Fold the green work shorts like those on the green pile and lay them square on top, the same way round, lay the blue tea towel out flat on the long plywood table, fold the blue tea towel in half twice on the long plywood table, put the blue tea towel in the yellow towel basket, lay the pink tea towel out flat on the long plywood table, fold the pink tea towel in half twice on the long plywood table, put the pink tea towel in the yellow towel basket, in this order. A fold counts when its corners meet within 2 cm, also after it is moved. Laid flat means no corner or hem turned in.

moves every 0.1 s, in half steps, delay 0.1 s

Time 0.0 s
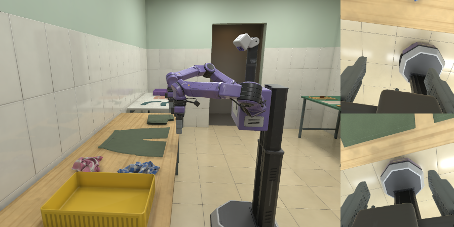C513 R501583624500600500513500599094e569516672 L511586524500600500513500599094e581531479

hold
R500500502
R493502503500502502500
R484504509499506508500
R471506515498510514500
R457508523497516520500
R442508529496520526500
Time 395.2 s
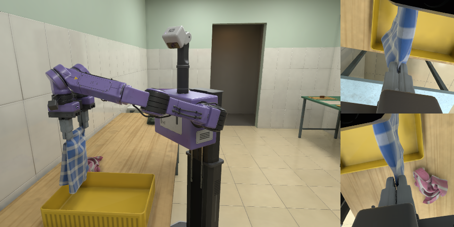C513 R406566474500600500400500509006e410538553 L404566441500600501600500491003e485533444

R501578518500512500500 L484578522500512500500
R499588516500512500500 L487588518498512500500
R500592510500510500500 L490592510500510502500
R501590506500508500500e489558516 L493590507500508502500e502546478
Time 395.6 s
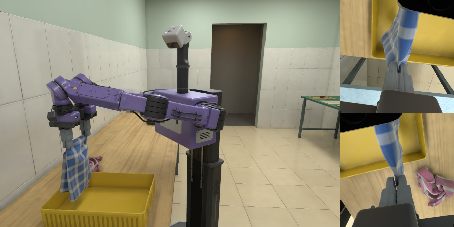C513 R406577477500600500401500515006e407545557 L401577444500600500599500486003e484538442

R504584503e492558511 L497584504
R511572498 L506570499
R517556493 L515556494
R520544489500496500500 L522544490500498500500
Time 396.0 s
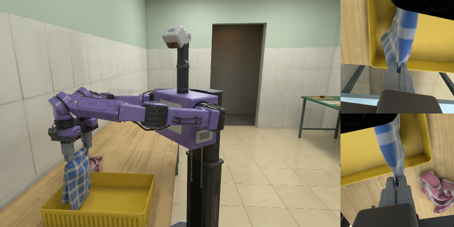C513 R406591477500600500402500518006e406554559 L401591445500600500598500482003e484544439

R516534487498492500500 L525534486500492500500
R510528488498490500500 L523528486500490500500
R504522489498488500500 L518522487500488500500
R499516492500490500500 L514516490500490498500
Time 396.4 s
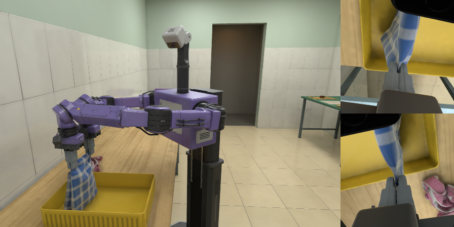C513 R409597475500600500401500515006e406557558 L404597443500600500599500485003e487546433

R499510494500492500500 L509510493500492498500
L507504495
hold
hold
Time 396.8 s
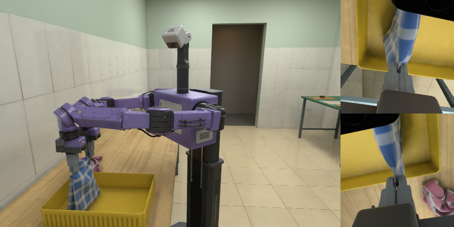C513 R409599474500600500401500510006e406559557 L406599442500600500599500490003e489546431

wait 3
R502498500 L502498500
R506496501 L504496501
R510494502 L508494501500500502500
R514492502 L512492502
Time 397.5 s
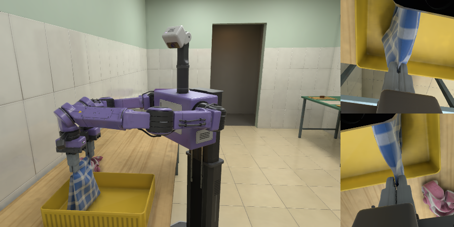C513 R409599474500600500400500510006e406559557 L406599441500600500600500490003e489546431

R516492503 L516494501
R520494501e500498498 L518496499
R522498502502502500500e501500496 L520498501500502500500
R522500500e502502498 L518498501
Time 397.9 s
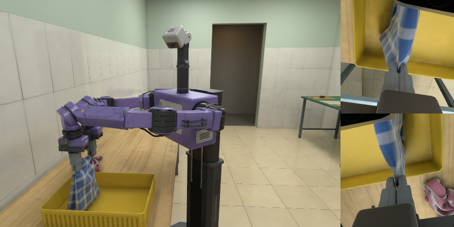C513 R412598474500600500400500510006e406558557 L409598442499600500599501490003e491545429

R518500501 L516500501e513502486
R512500500 L512498500
R508500499
hold
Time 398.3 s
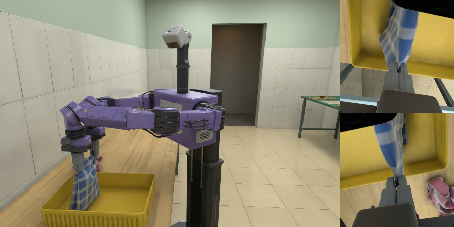C513 R415598474500600501401500511006e407558556 L411598442499600500599501489003e494545426

hold
hold
hold
hold
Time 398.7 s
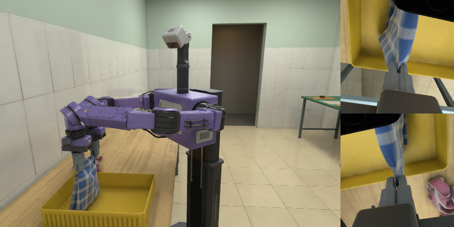C513 R415598474500600501401500511006e407558556 L411598442500600500599500489003e494545426

hold
R500496502 L500498500
R498492502 L498492502
R495484503 L496484501
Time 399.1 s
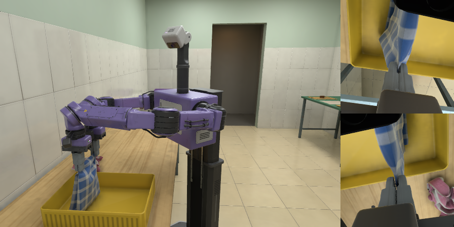C513 R415598474500600501401500511006e407558556 L411598442500600500599500489003e494545426

R493476503498498502500 L493476503500498500500
R489468506 L491468505
R483462507498496500500 L489464506500496498500
R476464508498494500500 L486466510500494498500
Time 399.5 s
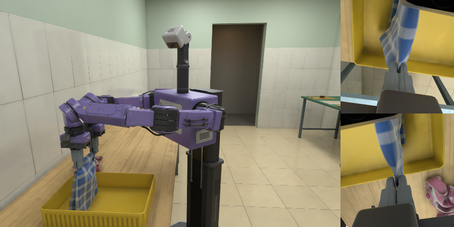C513 R414594475499600500400499510006e406556557 L410594442500600500599500490003e493544427

R470472511500492500500 L482472511500490500500
R461482514500486500500e497502508 L478480512500486500500
R453488516500484500500 L477488516500484500500e477498529
R451494516500482500500 L477492516500482500500
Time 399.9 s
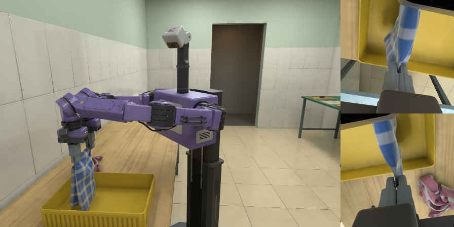C513 R409590477500600499400500505006e406554558 L407590444500600500600500495003e490541431

R455496515500482500500 L479496515500482500500
R465498512500484500500 L484498509500484500500
R481500507500488500500 L491500507500488500500
R491504503 L495504503
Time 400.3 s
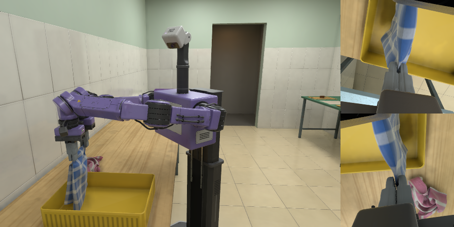C513 R402589479500600499400500496006e405556560 L404589446500600500600500505003e487541435

R496506501500496502500 L498508502
R498510500 L500510500
R500510500 L500510500
R500508500 L502508500
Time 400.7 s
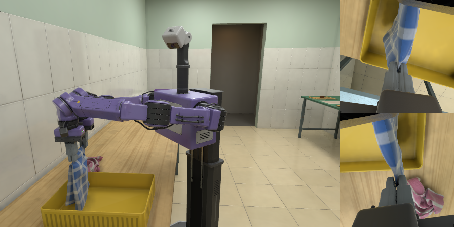C513 R401590479499600499400499493006e405557561 L404590446500600500600500507003e487542436

R502506500 L502506500
hold
L500502500
R500500500
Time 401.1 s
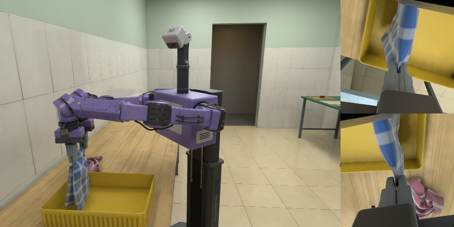C513 R401591479499600499400499493006e405557561 L404591446500600500600500507003e487542436

hold
hold
hold
hold
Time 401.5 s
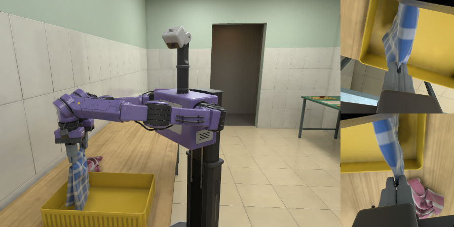C513 R401591479499600499400499493006e405557561 L404592446500600500600500507003e487542436

hold
hold
hold
hold
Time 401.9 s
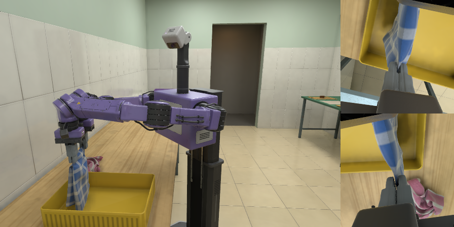C513 R401591479499600499400499493006e405557561 L404592446500600500600500507003e487542436

hold
hold
hold
hold
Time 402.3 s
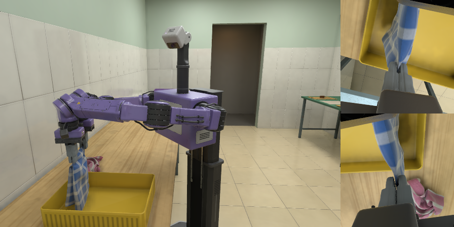C513 R401591479499600499400499493006e405557561 L404592446500600500600500507003e487542436

hold
hold
R502500500
R504502501 L502502500
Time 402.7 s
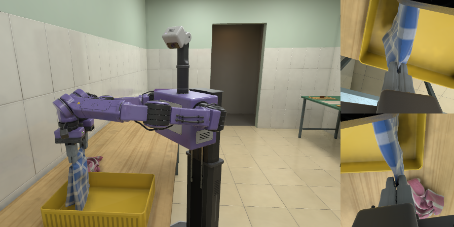C513 R401591479499600499400499493006e405557561 L404592446500600500600500507003e487542436

R506506499500500498500 L504504499
R509508497 L507506497
R511510496502500498500 L507508497
R511512496 L509510495
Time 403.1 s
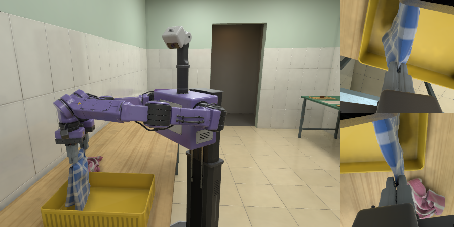C513 R402592479500600499400500493006e405558561 L404592446500600500600500507003e487542435

R507512493502498500500 L509512493500498500500
R502512490500496500500 L508512489500496500500
R496512485500492500500 L506512487500492500500
R491512482500490500500 L505512483500490500500
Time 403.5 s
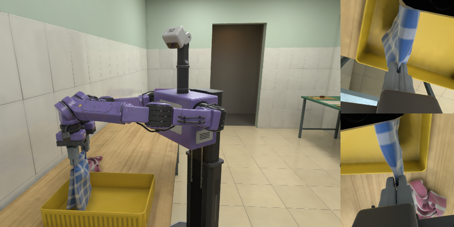C513 R403594477500600500400500491006e406559559 L406594444500600500600500508003e489543433

R491510482500490500500 L505510483500488500500
R493510483500490500500 L505510483500490500500
R496510487500492500500 L506510487500492500500
R500512490500494500500 L508510491500494500500
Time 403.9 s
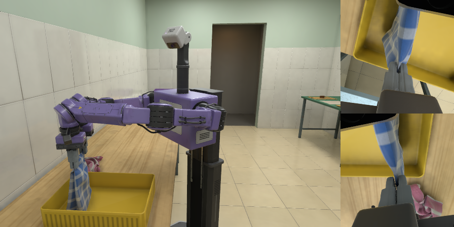C513 R402596475500600500401500487006e406559557 L406596442500600500599500513003e489543432

R501510492 L507510495
R503508494498496500500 L507508497498496500500
R503506496 L505506497
R504504499 L504504499
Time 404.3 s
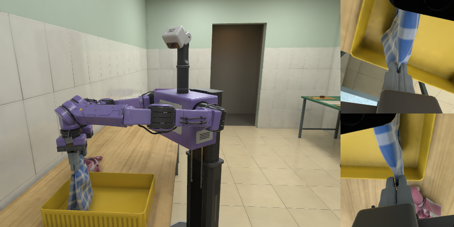C513 R402597474500600500401500484006e407560555 L407597441500600500599500516003e490543431

Re500506498
hold
hold
R500500500
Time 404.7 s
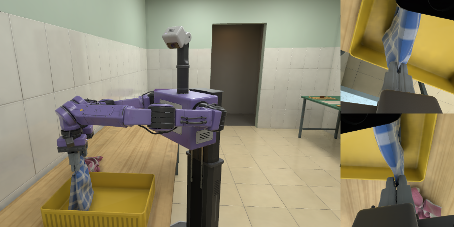C513 R402598474500600500401500484006e407561555 L407598441500600499599500517003e491543430

hold
hold
hold
hold
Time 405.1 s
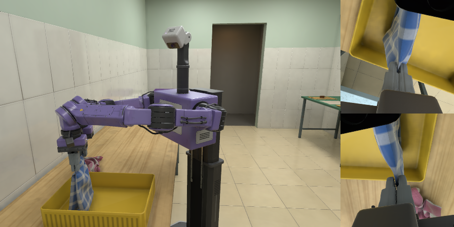C513 R402598474500600500401500484006e407562555 L408598441500600499599500517003e491543430

hold
hold
hold
hold
R498500500 L500500498
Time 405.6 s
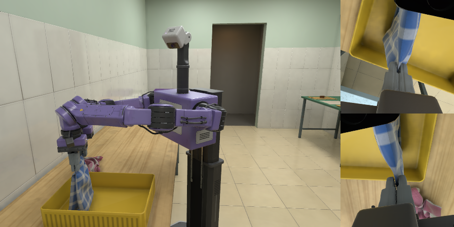C513 R402598474500600500401500484006e407562555 L408598441500600499599500517003e491543430

R496498497502498500500 L501500496502498502500
R493498493502496500500 L499498494
R490498490 L499498492502496500500
R490498488500494500500 L500498490500494500500
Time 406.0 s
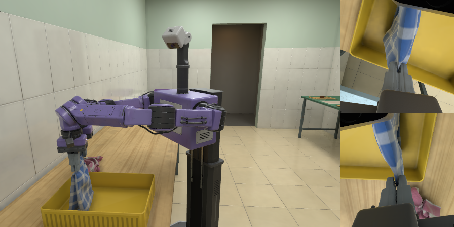C513 R402598473500600500401500483006e407561555 L407598441500600500599500517003e491543430

R490500488500492500500 L500500490500492500500
hold
R501502494500494502500 L503502494
R513510496500498502500 L513508496e511508486
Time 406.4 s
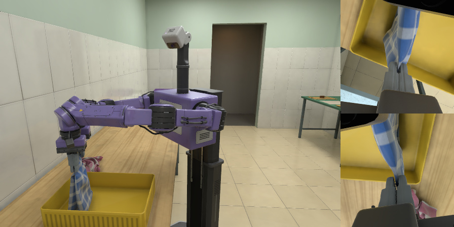C513 R400598471501600501402501479006e408561552 L407598439500600500598500521003e491543430

R527516498e502518502 L523516498500502500500
R536522500500504500500 L529522499500504500500
R542522501500508500500 L533524499500508500500
R546524504500510500500 L534524502500510500500
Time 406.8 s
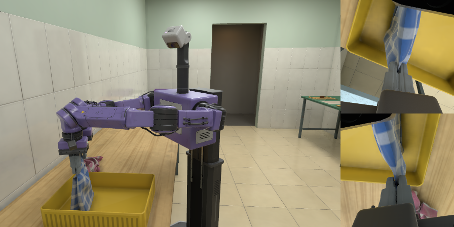C513 R403600471500600500402500479006e408563553 L410600439500600500598500520003e493544427

R548524506500512500500 L534524504500512500500
R550524506500510500500 L536524504500510500500
R552526507500510498500 L538526504502508500500
R554530507e499518504 L542530505502506500500e536516470
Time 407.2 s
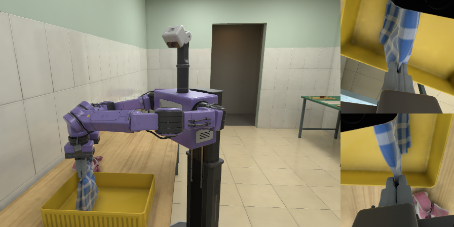C513 R410603472500600500401500485006e408564554 L415603439499600500599501515003e498545423

R554534507e501524504 L546536504e538518470
R554540507500502500500 L550540504500504500500e538520470
R552542507500502500500 L552542507
R548540506 L548540506
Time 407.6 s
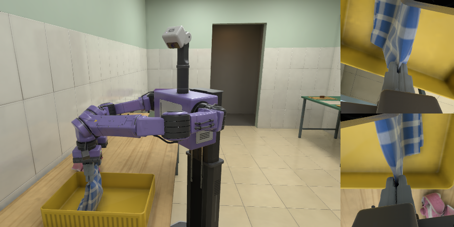C513 R418609473500600500401500488006e408567555 L422609440499600501599501512003e503547418

R544536505 L543536507
R534528504 L532528503
R524520502 L524520504
hold
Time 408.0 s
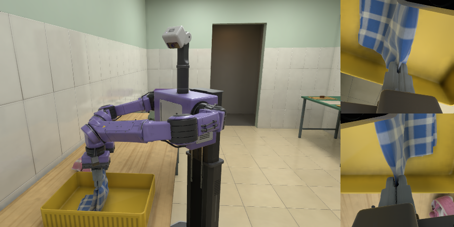C513 R426615473500600500401500489006e408570555 L429615440499600500599501511003e509549414

hold
hold
hold
hold
R504500501500504500500 L502500498500502498500
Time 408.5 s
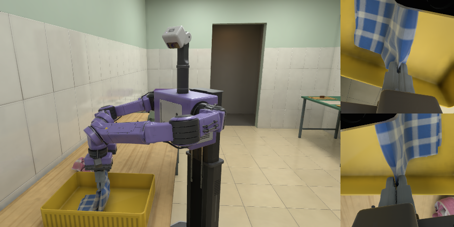C513 R427616473500600500401500488006e409571555 L430616441499600500599501511003e509549414

R508500499500506500500 L502500498500504498500
R517500497500510500500 L507502495500510498500
R527502497500512500500e504502490 L511502494500512500500
R535504496500516500500 L517504493498516500500
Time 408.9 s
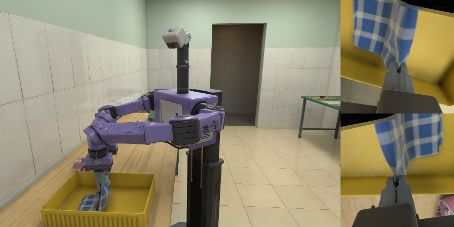C513 R428616473500600500400500492006e409570554 L431616440500600501600500508003e509550414

R541506495500516500500 L523506494498516500500
R544514493500514500500 L529514495498514500500
R546526494500510500500 L536524494500510500500
R550542492500508500500e513524484 L539540495500508498500e533524483
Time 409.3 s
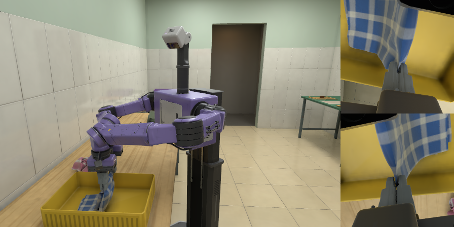C513 R435618472500600500400500501006e410571552 L435618439500600500600500500003e513551412

R550552494e515534484 L544552493
R543550495 L539552495500504500500
R533540496498502500500 L531542497
R518526499 L519526497500502500500
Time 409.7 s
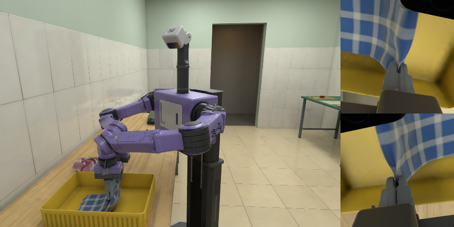C513 R442625471500600501400500503006e411574550 L441625438500600500600500497003e517554410

R510514500
hold
hold
hold
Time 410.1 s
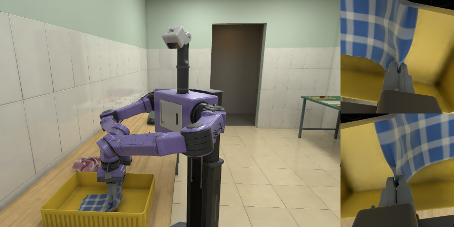C513 R443627471500600500400500503006e412576549 L442627438500600500600500497003e519556409

hold
R502500500 L502500500
R504504501500502500500 L504504501
R506508499 L506508501500502500500
R510510500 L508510499
R510512500500502500500 L508512499
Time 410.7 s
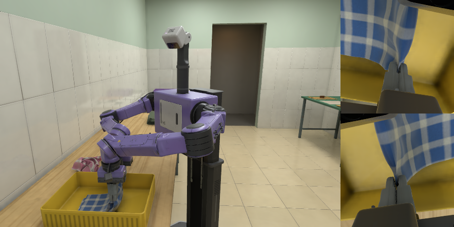C513 R444628471500600500400500504006e412577549 L443628438501600500600499496003e519556409

R510512500 L508512499
R510512500500502500500 L508512499500502500500
R510512500 L508512499
R510512500500502500500 L510512500
